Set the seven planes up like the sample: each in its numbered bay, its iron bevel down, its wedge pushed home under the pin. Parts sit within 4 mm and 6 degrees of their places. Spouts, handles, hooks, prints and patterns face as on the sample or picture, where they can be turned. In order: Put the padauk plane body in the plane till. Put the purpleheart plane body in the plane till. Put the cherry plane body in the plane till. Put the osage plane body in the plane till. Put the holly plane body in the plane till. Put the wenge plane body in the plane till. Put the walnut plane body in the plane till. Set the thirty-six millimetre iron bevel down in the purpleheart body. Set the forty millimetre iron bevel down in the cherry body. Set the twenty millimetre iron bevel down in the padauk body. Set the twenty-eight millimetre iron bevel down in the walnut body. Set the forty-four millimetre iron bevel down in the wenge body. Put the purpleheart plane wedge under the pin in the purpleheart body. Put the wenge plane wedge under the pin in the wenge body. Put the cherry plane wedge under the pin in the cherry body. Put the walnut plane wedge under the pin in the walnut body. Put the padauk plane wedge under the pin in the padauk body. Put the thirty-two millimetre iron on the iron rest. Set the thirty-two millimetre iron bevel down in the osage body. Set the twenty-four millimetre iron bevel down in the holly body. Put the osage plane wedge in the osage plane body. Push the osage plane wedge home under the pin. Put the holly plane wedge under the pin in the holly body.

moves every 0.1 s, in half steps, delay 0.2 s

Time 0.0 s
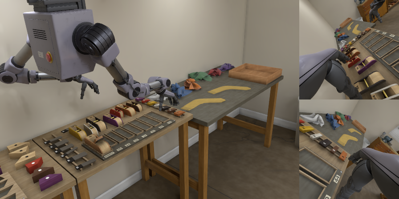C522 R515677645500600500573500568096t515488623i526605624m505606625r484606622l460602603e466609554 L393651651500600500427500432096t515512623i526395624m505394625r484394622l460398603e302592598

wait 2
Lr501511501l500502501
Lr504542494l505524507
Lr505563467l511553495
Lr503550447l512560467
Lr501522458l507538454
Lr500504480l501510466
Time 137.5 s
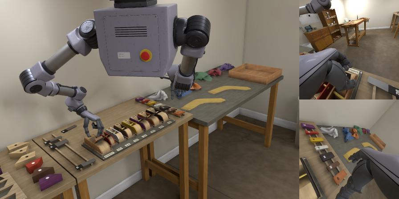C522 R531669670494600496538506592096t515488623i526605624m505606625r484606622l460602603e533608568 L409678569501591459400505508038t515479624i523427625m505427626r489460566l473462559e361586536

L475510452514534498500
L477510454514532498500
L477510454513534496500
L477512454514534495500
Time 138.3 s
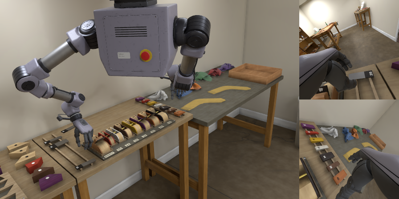C522 R531669670494600496538506592096t515488623i526605624m505606625r484606622l460602603e533608568 L398683549491598483418503557038t515479624i523427625m505427626r489460566l473462559e359580525

L478520455510532491500
L476520457510532491500
L478522461510532491500
L482522468507528493500
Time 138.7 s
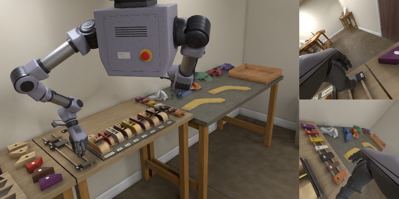C522 R531669670494600496538506592096t515488623i526605624m505606625r484606622l460602603e533608568 L393688540495600494435502576038t515479624i523427625m505427626r489460566l473462559e361579517

L488520481506520495500
L495512491503510497500
L497504497
hold
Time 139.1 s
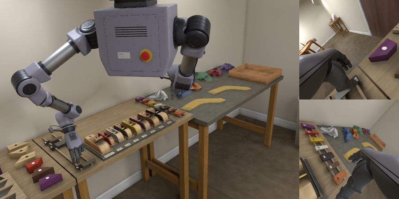C522 R531669670494600496538506592096t515488623i526605624m505606625r484606622l460602603e533608568 L389692534500600500450500587038t515479624i523427625m505427626r489460566l473462559e365580511

L500500500500500500500
hold
L510494507500496500500
L526484522500486500500
L537488531500480500500
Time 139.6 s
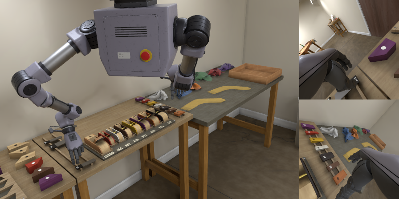C522 R531669670494600496538506592096t515488623i526605624m505606625r484606622l460602603e533608568 L389692534500600500451500587038t515479624i523427625m505427626r489460566l473462559e366581510

L538506533500478500500
L530516524501484499500
L515510511
hold
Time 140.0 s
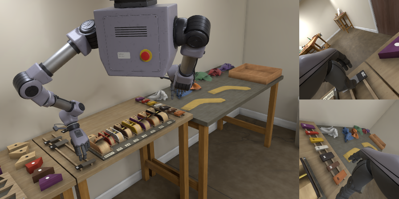C522 R531669670494600496538506592096t515488623i526605624m505606625r484606622l460602603e533608568 L397692540500600500439500579038t515479624i523427625m505427626r489460566l473462559e366583511

hold
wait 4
L497500500
hold
L500500500
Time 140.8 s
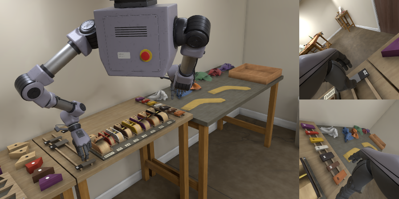C522 R531669670494600496538506592096t515488623i526605624m505606625r484606622l460602603e533608568 L398692541501600500438500578038t515479624i523427625m505427626r489460566l473462559e368585511

hold
L500504500
L500520500
L503538500499500501500
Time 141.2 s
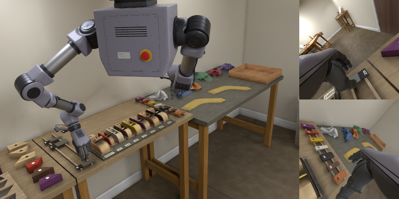C522 R531669670494600496538506592096t515488623i526605624m505606625r484606622l460602603e533608568 L398692541501600500438500578038t515479624i523427625m505427626r489460566l473462559e368585511

L504542499
L501538499
L499534499
L500526500t500498500i500502500m500502500
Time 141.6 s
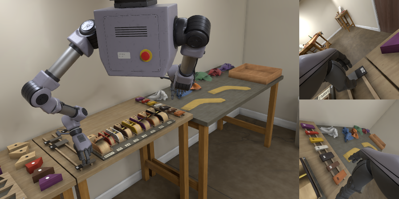C522 R531669670494600496538506592096t515488623i526605624m505606625r484606622l460602603e533608568 L398700540500600500438500578038t515479624i523427625m505427626r489460566l473462559e374592509

L500516500t500495500i499505500m500506500
Li499505500
Lt500496500i500505500m500505500
Lt500496499i500503499m500503499
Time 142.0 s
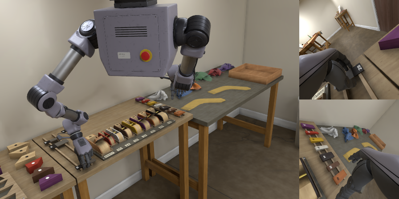C522 R531669670494600496538506592096t515488623i526605624m505606625r484606622l460602603e533608568 L398705540500600500438500578031t515476624i522430626m505430626r489460566l473462559e379597509

Lt501483496i499509498m500509497r500500498l500500498
L501500501t502471490i499514496m500514494r500500497
L507500505t503470489i499515495m500515494l500500497
L512500510t503473490r500500497
L514500512t503479493i499512497m500511496r500500497l500500498
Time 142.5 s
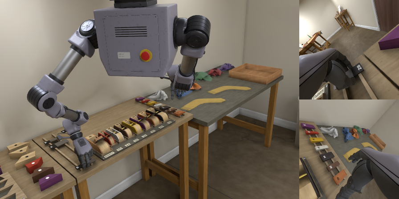C522 R531669670494600496538506592096t515488623i526605624m505606625r484606622l460602603e533608568 L398705541500600500438500578023t515472624i522434625m505434625r489460563l473462557e379597509

L512500510t502483495i499509498m500509497l500500498
L510500507t502488497i499507499m500506498r500500497l500500498
L507500505t501492498i500505499m500505499l500499498
L503500503t501494499i500504499m500504499r500499497l500499498
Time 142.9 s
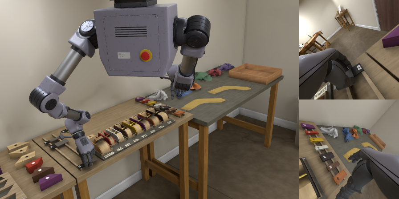C522 R531669670494600496538506592096t515488623i526605624m505606625r484606622l460602603e533608568 L401705543500600500438500578023t515472624i522434625m505434625r489460560l473462555e381599510

L501500501t500496499i500503499m500503499r500499499
Lt500498500i500501500m500501500r500500501l500501500
Lt500499500i500499500m500499500l500501501
Lt500499500
Lt500500499i500499500m500499500l500500501
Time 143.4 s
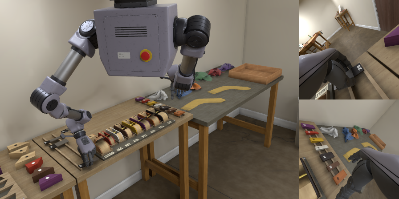C522 R531669670494600496538506592096t515488623i526605624m505606625r484606622l460602603e533608568 L401705543500600500438500578026t515474625i522433626m505433626r489460559l473462553e382599510

Li500499500m500499500
Lt500503500i500497500m500497500
Lt500507500i501493500m500494500r500500502l500500502
Lm500494500r500500504l500500503
Lt500504500r500500505l500500504
Lr500500504l500500503
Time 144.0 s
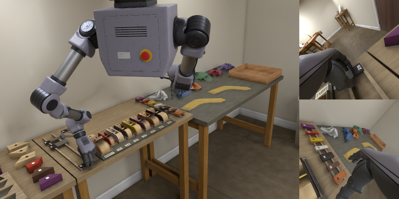C522 R531669670494600496538506592096t515488623i526605624m505606625r484606622l460602603e533608568 L401705543500600500438500578036t515479624i523428626m505428626r489460560l473462555e382599510

Lr500500503l500500502
hold
Ll500500501
L501500499
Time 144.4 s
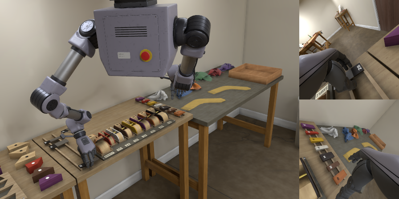C522 R531669670494600496538506592096t515488623i526605624m505606625r484606622l460602603e533608568 L401705543500600500438500578041t515481624i523425626m505426626r489460566l473462559e382599510

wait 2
L499500499
L496500496
L490500493
L486500491
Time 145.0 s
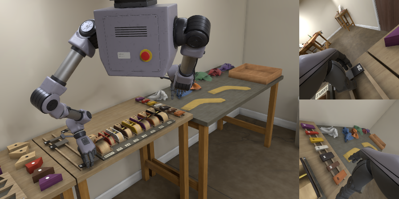C522 R531669670494600496538506592096t515488623i526605624m505606625r484606622l460602603e533608568 L402705543500600500438500578041t515481624i523425626m505426626r489460566l473462559e382599509

L485500489
L485500489
hold
L497500500
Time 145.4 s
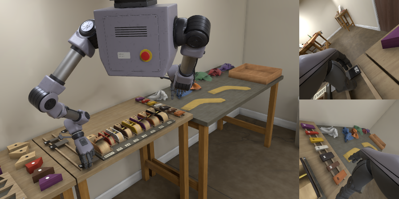C522 R531669670494600496538506592096t515488623i526605624m505606625r484606622l460602603e533608568 L399705541500600500438500578041t515481624i523425626m505426626r489460566l473462559e380598509

hold
Lt500497500i500505499m500505499
Lt500495500i499506499m500506499
Lm500506500
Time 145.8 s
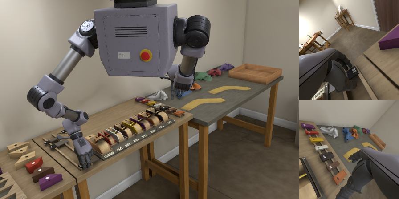C522 R531669670494600496538506592096t515488623i526605624m505606625r484606622l460602603e533608568 L398705540500600500438500578041t515481624i523425626m505426626r489460566l473462559e379597509

Lt500496500i500504500m500505500
Lt500496500m500505500
Li500503501m500505500
Lt500499500i500504500m500501500
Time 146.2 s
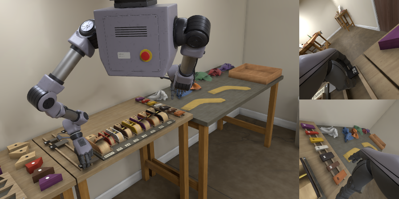C522 R531669670494600496538506592096t515488623i526605624m505606625r484606622l460602603e533608568 L398705540500600500438500578028t515476624i522432625m505433625r489460566l473462559e379597509

Lt500501500i500504500
Lm500499500
Lt502479494i499509497m500511496r500500499l500500499
Lt505459483i499518493m500520491r500500497l500500497
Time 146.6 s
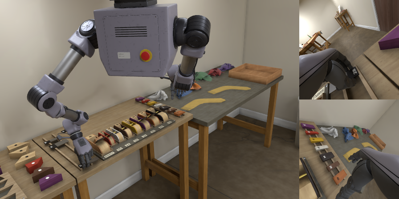C522 R531669670494600496538506592096t515488623i526605624m505606625r484606622l460602603e533608568 L398705540500600500438500578026t515476624i522435625m505435626r489460566l473462559e379597509

Lt507448471i498526488m500526486
Lt507450472r500500497
Li498526488m500526486r500500497l500500498
Ll500500498
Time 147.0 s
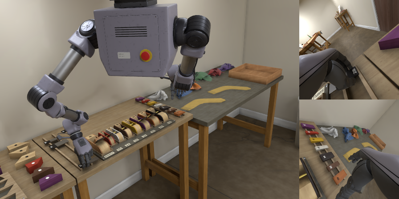C522 R531669670494600496538506592096t515488623i526605624m505606625r484606622l460602603e533608568 L398705540500600500438500578022t515473624i522436625m505437625r489460563l473462557e379597509

Lr500500497l500500498
Ll500499498
L500488500r500499497l500499498
L500468500
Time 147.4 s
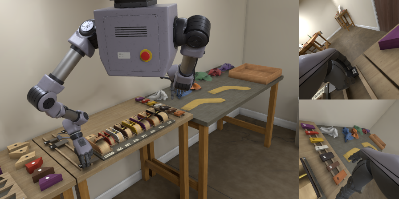C522 R531669670494600496538506592096t515488623i526605624m505606625r484606622l460602603e533608568 L398705541500600500438500578021t514473624i522437625m505436625r489460559l473462555e379597509

L504444504r500499498l500499498
L512422513
L524418524500494503500
L534432531498484507500r500498499l500499499
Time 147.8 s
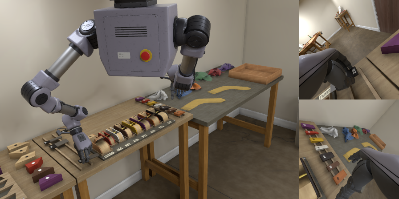C522 R531669670494600496538506592096t515488623i526605624m505606625r484606622l460602603e533608568 L399693542500600500438500578021t514472624i522437625m505436625r488459557l472461552e370588510

L541446536495476513500
L539460537494472514500
L539468540492470515500
L542472543492470515500
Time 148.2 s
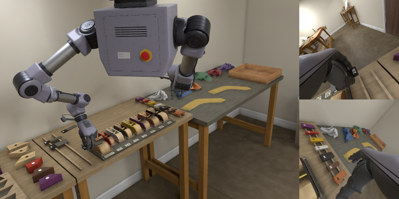C522 R531669670494600496538506592096t515488623i526605624m505606625r484606622l460602603e533608568 L406682548492600497428497570021t514472624i522437625m505436625r488457556l472460551e365583514

L546474544492468515500
L545478546489468515500
L546482547489468515500t509451471m500527485
L546484547488468514500
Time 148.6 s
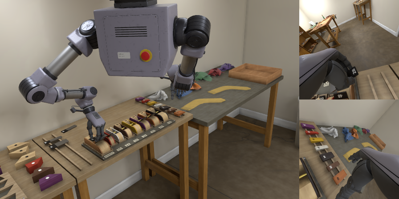C522 R531669670494600496538506592096t515488623i526605624m505606625r484606622l460602603e533608568 L416675558481597486413490549021t514472624i522437625m505436625r488457555l472460551e372593515

L546486547487470512500
L546490550487470512500
L547492549487468512500
L545492549485468511500
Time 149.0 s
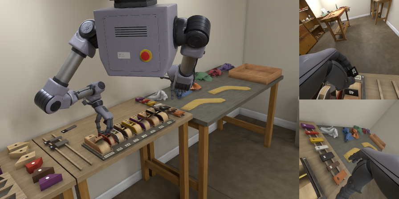C522 R531669670494600496538506592096t515488623i526605624m505606625r484606622l460602603e533608568 L425672567477594474406486531021t514472624i522436625m505436625r488457555l472460551e382604518

L544494551485468511500
L544498551484468509500
L546500550486470508500
L543500550484470506500
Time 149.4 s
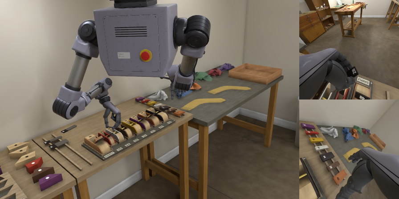C522 R531669670494600496538506592096t515488623i526605624m505606625r484606622l460602603e533608568 L436670579478587455402479507021t514472624i522436625m505436625r488457555l472460551e399618528

L543502550483468505500
L542504551483468505500
L540508550484470504500t510451472i498527488
L540510550484468504500
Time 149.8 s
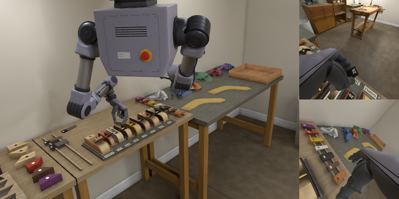C522 R531669670494600496538506592096t515488623i526605624m505606625r484606622l460602603e533608568 L446671589487579440404474487021t514472624i522436625m505436625r488457555l472460551e409623539

L537514550483468502500
L535518547484470501500
L528518539489476500500
L519516526490482498500
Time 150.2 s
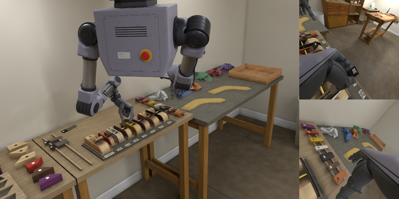C522 R531669670494600496538506592096t515488623i526605624m505606625r484606622l460602603e533608568 L454673598499571429409470471021t516473624i522436625m505437625r488457555l472460551e415625547

L508512514494490500500
hold
hold
hold
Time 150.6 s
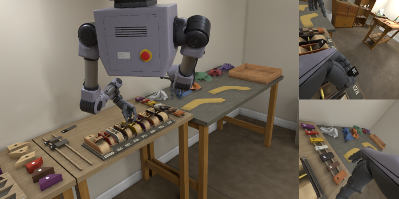C522 R531669670494600496538506592096t515488623i526605624m505606625r484606622l460602603e533608568 L458676603508566425413468463021t517473624i522436625m505437625r488457555l472460551e418625553

L497504503510506499500
L495508507517512498500
L495512507511508498500
L495514507504502499500
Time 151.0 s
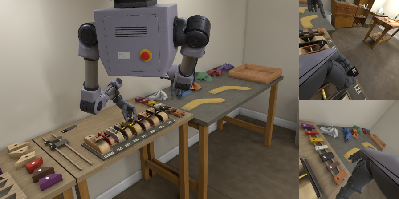C522 R531669670494600496538506592096t515488623i526605624m505606625r484606622l460602603e533608568 L458677604506570428412470464021t517473624i522436625m505437625r488457555l472460551e418625553

L498510507
L502504509501498499500
L498506507509490492500
L490512504516480485500t506451472
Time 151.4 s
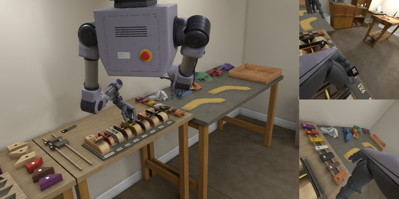C522 R531669670494600496538506592096t515488623i526605624m505606625r484606622l460602603e533608568 L457679606506572431411473464021t517473624i522436625m505437625r488457555l472460551e418625554

L482518501518474481500
L480524505519472480500
L477530510519472480500
L475532512518474481500
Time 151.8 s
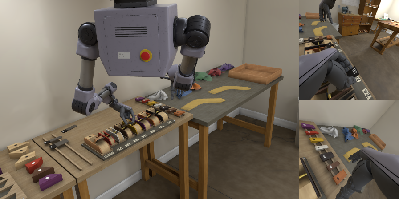C522 R531669670494600496538506592096t515488623i526605624m505606625r484606622l460602603e533608568 L455683607524577441415487449021t516473624i522436625m505437625r488457555l472460551e409624549

L478526509512480486500
L487516507506488492500t506458474i498525489m500519490
L494514503t505469479i498521490m500507498
L497510503t505470481i498522490m500507498
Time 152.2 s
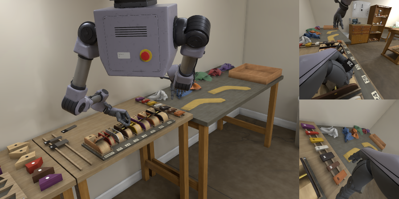C522 R531669670494600496538506592096t515488623i526605624m505606625r484606622l460602603e533608568 L451689610542579456424504435000t517453618i521445622m505457616r488457555l472460551e399620544

L499508501t505468479i498524489m500507496
Lt505466477m500508495
Lt506465476i498524488
Li498525488m500507496
